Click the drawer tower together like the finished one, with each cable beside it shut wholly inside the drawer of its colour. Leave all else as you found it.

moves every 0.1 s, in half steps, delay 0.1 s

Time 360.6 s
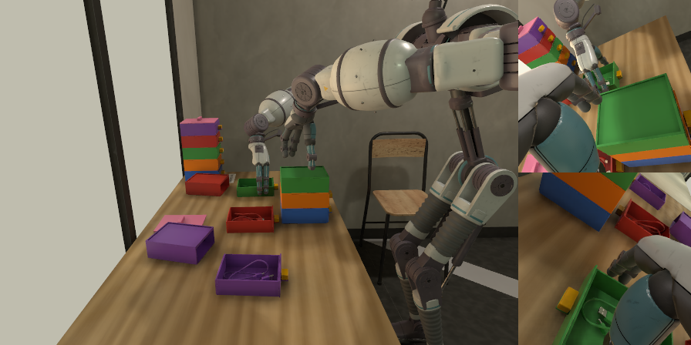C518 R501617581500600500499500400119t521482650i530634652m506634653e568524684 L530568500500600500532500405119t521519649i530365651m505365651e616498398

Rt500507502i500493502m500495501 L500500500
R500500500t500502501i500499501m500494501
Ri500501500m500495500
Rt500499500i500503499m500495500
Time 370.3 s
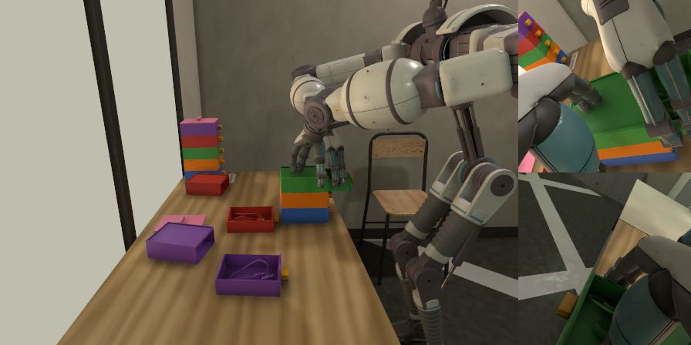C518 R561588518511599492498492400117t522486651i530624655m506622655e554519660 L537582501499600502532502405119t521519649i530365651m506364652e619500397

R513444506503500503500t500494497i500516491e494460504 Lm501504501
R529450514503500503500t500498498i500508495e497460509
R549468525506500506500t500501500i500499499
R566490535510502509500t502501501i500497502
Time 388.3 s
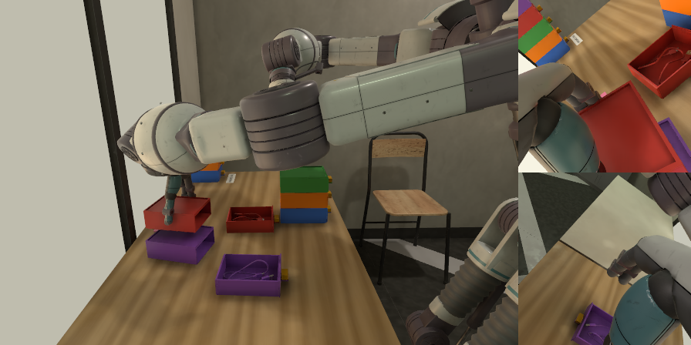C518 R520549457500600500498500400119t521481649i530635651m506635652e560491586 L441596477500600500479500402119t521516650i530370654m506379655e509521375

R480498611e584508547 L586462501500496500500
R482498612e581506542 L602458502500494500500
R481500614e577504536 L608456506501494498500
R481502616501500498500e570504530 L609460507501494498500
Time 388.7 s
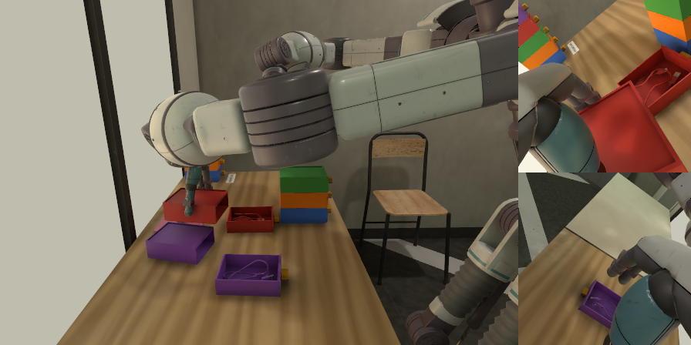C518 R516548480500600500498500400119t521481649i530635651m506635652e578493597 L457589478499600500482500402119t521516650i530370654m506379655e510515361

R478500617e562502523 L607456508501494498500
R479500615e555502518 L608458506501494498500
R480500611e553502518 L608458506501494498500
R481500609e544500513 L608456506501494498500
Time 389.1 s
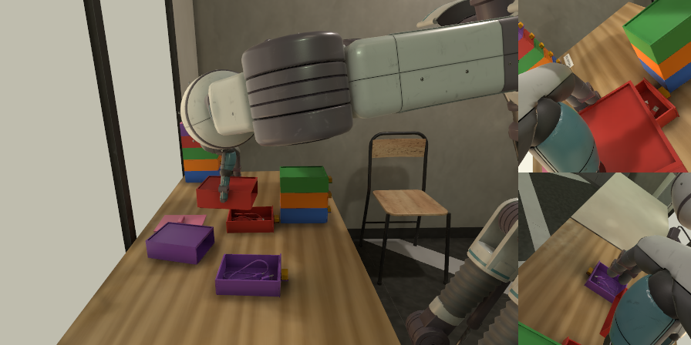C518 R512549505501600499498499400119t521481649i530635651m506635652e593494603 L480581479499600500487500401119t521516650i530370654m506379655e511506350

R482500597 L608458506501496498500
R484498579 L605456507501496498500
R491500546 L606460506499494497500e503454492
R494500517 L601458506499494497500e501450496
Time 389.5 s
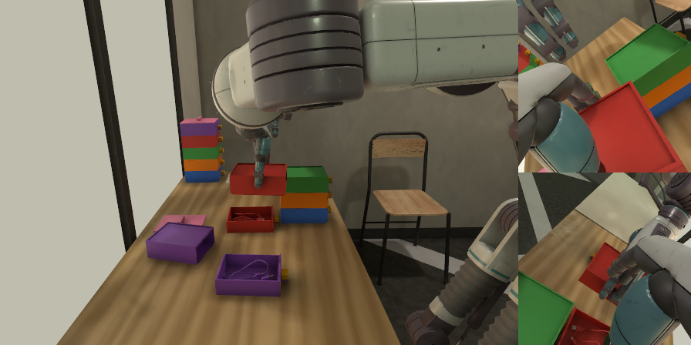C518 R508549525501600499498499400119t521481649i530635651m506635652e601494605 L503572481499600500491500400119t521516650i530370654m506379655e512496345

L591462505501496498500e502458501
L575472504501496498500
L544482502
hold
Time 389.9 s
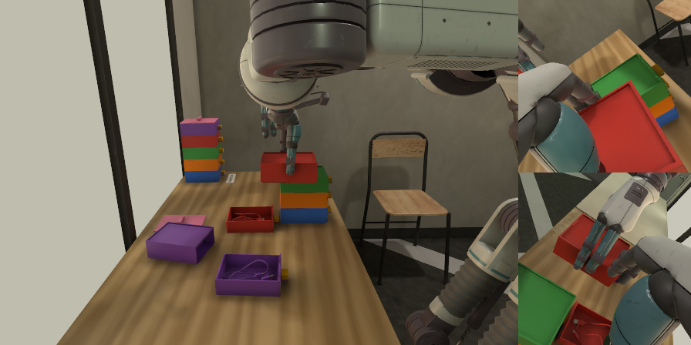C518 R508548527501600500498500400119t521481649i530635651m506635652e601494605 L522565482500600500495500400119t521516650i530370654m506379655e513487345

hold
hold
hold
hold
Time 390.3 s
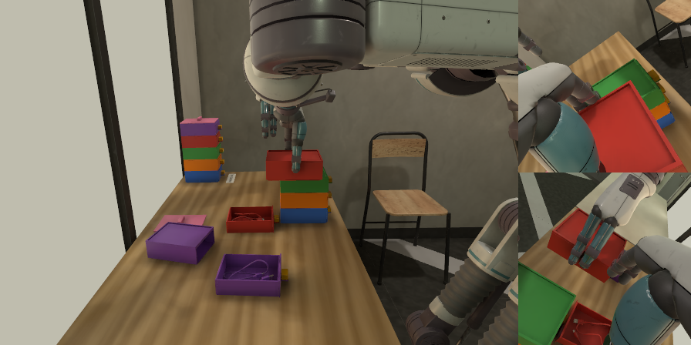C518 R507549527501600501498501400119t521481649i530635651m506635652e601494605 L524564482500600500495500400119t521516650i530370654m506379655e513487345

R503498499
hold
R501500498
hold
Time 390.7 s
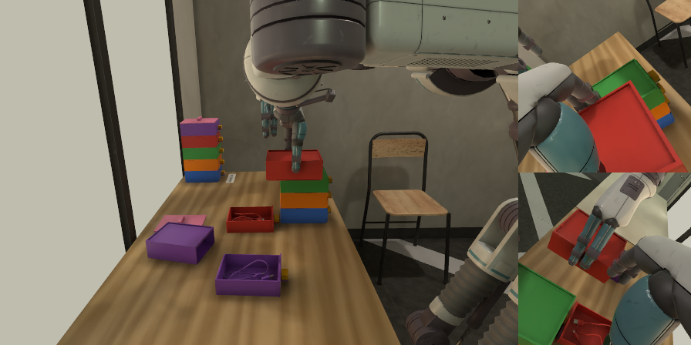C518 R508548527501600501498501400119t521481649i530635651m506635652e601494605 L524564482500600500495500400119t521516650i530370654m506379655e513487345

hold
L502498501
L506500513
L511502535499500502500
L518506559497500503500
L523506577496500505500e478492585
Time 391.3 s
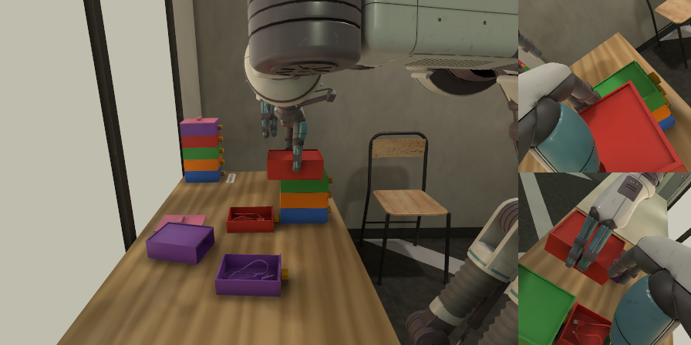C518 R508548526501600501498501400119t521481649i530635651m506635652e601494605 L525564485500600500495500400119t521516650i530370654m506379655e512487348

L525506584e481492597
L527506585499498504500e485496596
L527506583498498506500e489502597
L525506582t499494501i500511503m500508500e493502592
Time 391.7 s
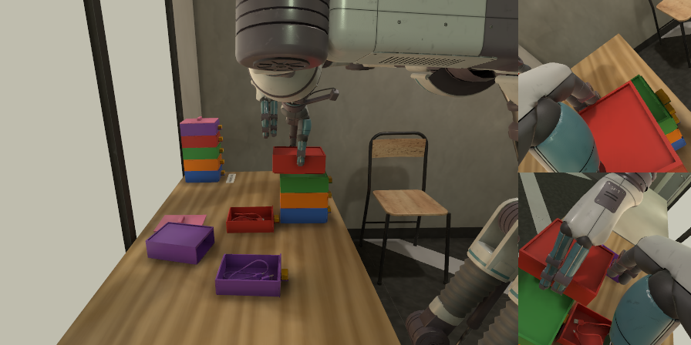C518 R508549527501600501498501400119t521481649i530635651m506635652e601494605 L530566502497600497496497400119t521516650i530370654m506379655e507486367

L524508575499500504500
L519510563499500504500
L513518542
L506526521
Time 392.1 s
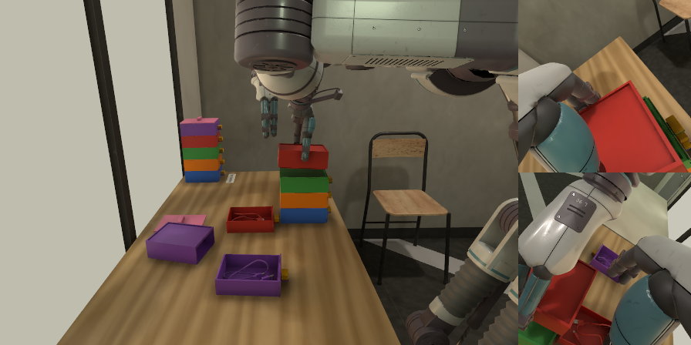C518 R508548527501600501498501400119t521481649i530635651m506635652e601494605 L534567517495600495497495400119t521516650i530372654m506379655e506487385

L503528505
L501520498
L501514498
L500510500
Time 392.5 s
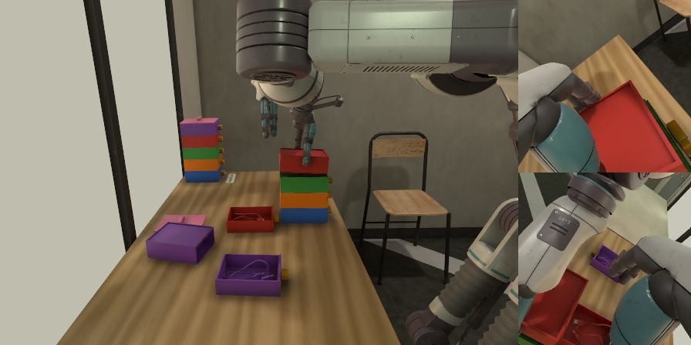C518 R508548527501600501498501400119t521481649i530635651m506635652e601494605 L535572520494600496497495400119t522516650i530372654m506379655e506491389

L503508503
L506504506
L510502509
L510502509
